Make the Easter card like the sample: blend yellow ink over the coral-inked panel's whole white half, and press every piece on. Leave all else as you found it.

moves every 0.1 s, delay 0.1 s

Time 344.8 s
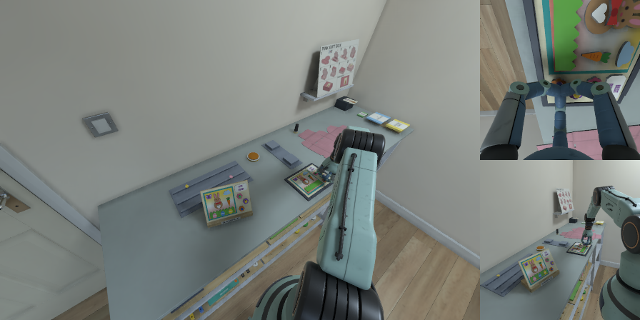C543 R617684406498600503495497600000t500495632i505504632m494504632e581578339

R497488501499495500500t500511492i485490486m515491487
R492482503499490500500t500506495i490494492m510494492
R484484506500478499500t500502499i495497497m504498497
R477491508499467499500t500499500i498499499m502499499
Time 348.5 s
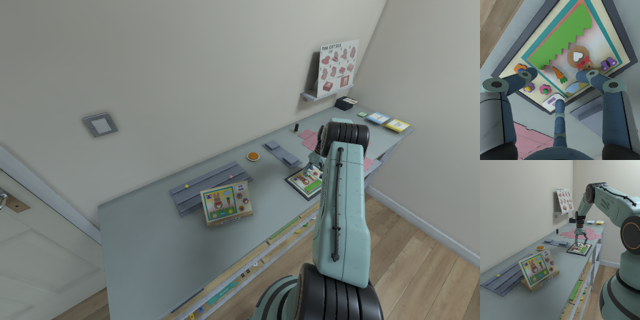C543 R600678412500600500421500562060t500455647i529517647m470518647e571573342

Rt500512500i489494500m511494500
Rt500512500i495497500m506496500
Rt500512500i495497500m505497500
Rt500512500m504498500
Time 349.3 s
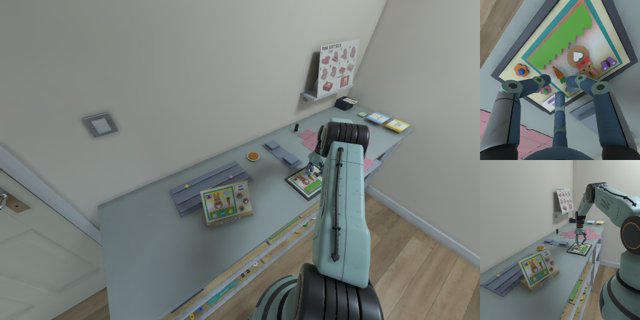C543 R600678412500600500421500562026t500476646i517510646m483510646e571573342

Rt500501500i501500500m499500500
Rt500499501i505503502m495503502
hold
R500503500t500499501
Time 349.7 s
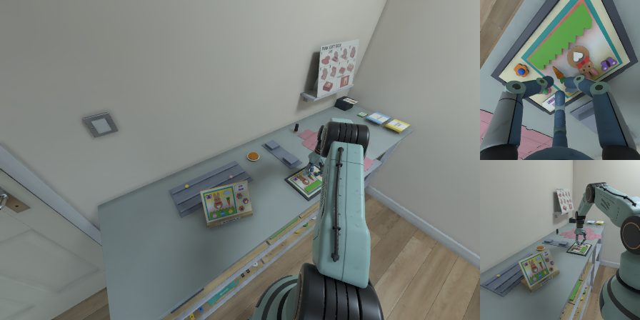C543 R600678412500600500421500562023t500479646i517510646m484509646e571573342

R501510501
R501516501
R501516500
R500512499
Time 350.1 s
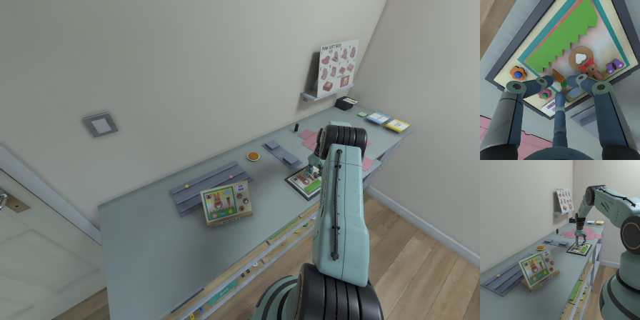C543 R600684412500600500421500562026t500479646i518510646m482510646e571578343

hold
hold
hold
Rt500505500i496498500m503498500
hold
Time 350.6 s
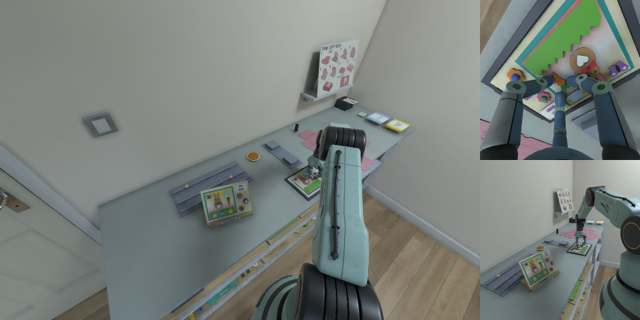C543 R600685412500600500421500562025t500480646i518510646m483510646e571578343

Rm504498500
Rt500505500i496498500m504498500
Ri497498500
Rt500505500i496498500m504498500
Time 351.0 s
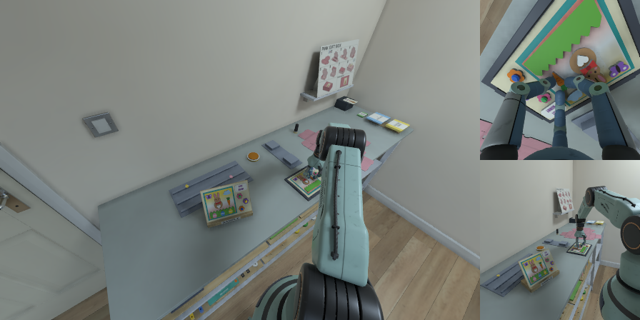C543 R600685412500600500421500562015t500485647i514508646m486508646e571578343

Rt500501499i499499499m501499499
Rt500505497i493496496m507496496
hold
R500500500t500506498i493496497
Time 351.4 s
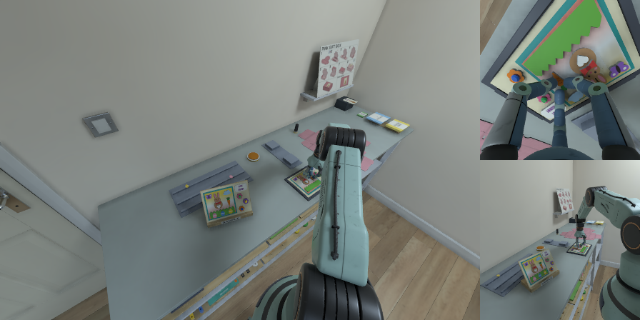C543 R600685412500600500421500562009t500488645i512508645m489504644e571578343

R500497500t500504499m505499499
R500495500
R499493500500498500500t500503499i494496497
R499491499500492500500t500503498i493495496m505499498
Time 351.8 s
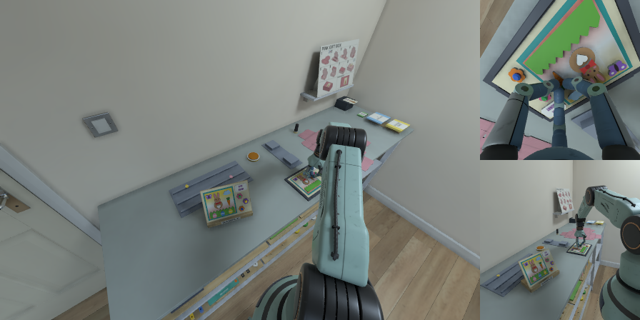C543 R600683412500600500421500561006t500490645i511507646m491503644e571576343

R499492499500488500500t500504498i492494496m506499497
Rt500505498i490494495m507498497
R500499500500498500500t500506497i489493494m507498496
Rt500506498i492495496m507496496
